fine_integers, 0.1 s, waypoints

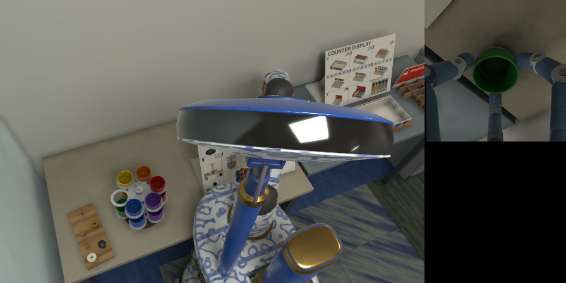R 525 -318 39, 0 0 -100, 94 34 0, 57, tips 0 -36 147, 31 18 147, -32 19 147. Base. Camera -292 381 1298, 51 -28 -82, -39 -92 7
52525,-31817,3945,-18037,-25661,-17,5715,0,-3639,14678,3130,1810,14690,-3216,1866,14672,0,0,0

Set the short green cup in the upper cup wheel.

52554,-31783,3917,-18144,-25584,37,3787,0,-3140,14678,2631,1511,14691,-2765,1611,14671,20,-72,1
